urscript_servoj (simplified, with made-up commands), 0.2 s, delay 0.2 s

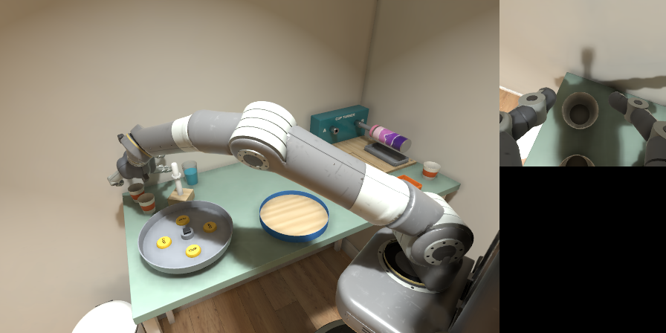R joints -43 53 -36 66 4 31 106, 884 280 102, 71 -3 -71, -4 -100 0, 63, tips 0 -44 176, 30 125 157, 0 42 178, -30 124 157. Torso joints 629. Base. Camera 4 535 614, 63 -58 -52, -70 -71 -5
servoj([-0.7576, 0.9302, -0.6236, 1.1446, 0.0688, 0.5328, 1.8561])
rq_move(149)
set_thumb([0.000, -0.044, 0.176])
set_index([0.030, 0.125, 0.157])
set_middle([0.000, 0.042, 0.178])
set_ring([-0.030, 0.124, 0.157])
set_torso([0.629])
set_base([0.000, 0.000, 0.0000])

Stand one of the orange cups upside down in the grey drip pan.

servoj([-0.7677, 0.9606, -0.6187, 1.1925, 0.0978, 0.4510, 1.8893])
rq_move(148)
set_thumb([0.000, -0.045, 0.176])
set_ring([-0.030, 0.125, 0.157])
set_base([0.000, 0.000, -0.0001])
